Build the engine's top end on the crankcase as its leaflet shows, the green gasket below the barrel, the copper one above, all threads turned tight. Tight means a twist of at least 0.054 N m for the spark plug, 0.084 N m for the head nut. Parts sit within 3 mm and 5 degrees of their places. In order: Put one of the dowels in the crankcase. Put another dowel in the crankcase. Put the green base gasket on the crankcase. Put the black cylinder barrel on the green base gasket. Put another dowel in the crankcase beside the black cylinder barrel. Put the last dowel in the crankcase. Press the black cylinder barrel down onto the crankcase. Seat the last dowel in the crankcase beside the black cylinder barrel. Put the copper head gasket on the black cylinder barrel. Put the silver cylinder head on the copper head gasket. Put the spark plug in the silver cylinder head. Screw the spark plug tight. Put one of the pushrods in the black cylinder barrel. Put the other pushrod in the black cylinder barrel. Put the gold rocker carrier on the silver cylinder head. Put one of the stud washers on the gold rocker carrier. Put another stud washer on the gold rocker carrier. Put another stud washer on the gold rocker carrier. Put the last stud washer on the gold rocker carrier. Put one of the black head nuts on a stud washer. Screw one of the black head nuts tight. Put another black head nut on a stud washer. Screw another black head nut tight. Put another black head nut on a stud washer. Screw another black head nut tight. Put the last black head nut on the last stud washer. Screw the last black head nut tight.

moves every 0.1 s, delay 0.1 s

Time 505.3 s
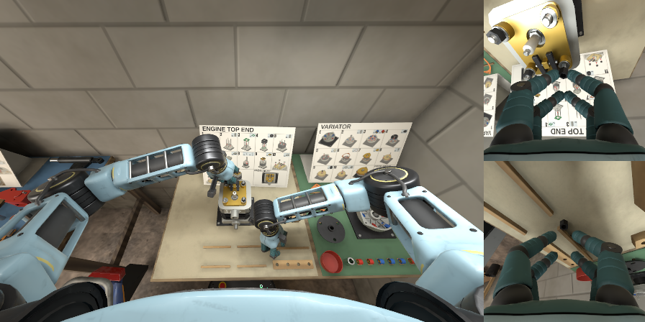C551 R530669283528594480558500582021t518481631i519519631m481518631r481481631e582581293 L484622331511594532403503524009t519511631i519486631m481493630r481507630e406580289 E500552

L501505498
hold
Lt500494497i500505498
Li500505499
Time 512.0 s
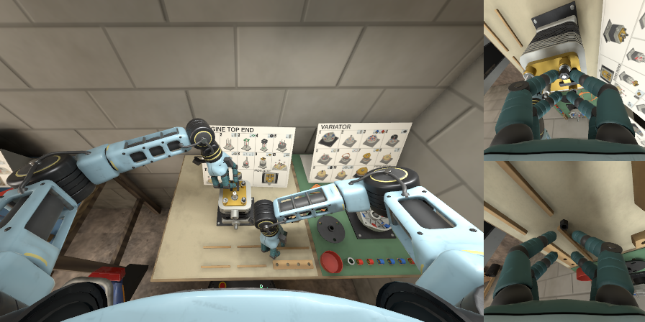C551 R530669283528594480558500582021t518481631i519519631m481518631r481481631e582581293 L487625327532594492517502598015t519516631i519484631m481488629r481512629e404570293 E500552

L498499506500426499500t500501500i500499500m500496501r500504501
L497499506500426499500
L496499505500426499500t500495500i500504500m500503501r500497501
L495499504500426500500t500495500
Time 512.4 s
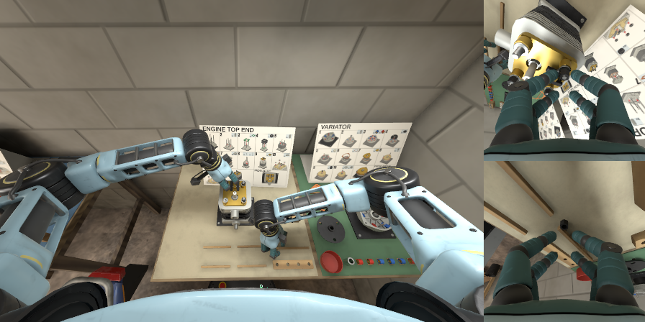C551 R530669283528594480558500582021t518481631i519519631m481518631r481481631e582581293 L486625330528594519438502579017t519517631i519483631m481484631r481516631e400571290 E500552

L496499502500438500500e517508508
L497499501501461500500t500499500i500501500m500501500r500499500
Lt500495498i500508497m500507497r500493497
Lt500490495i500514493m500514493r500486493
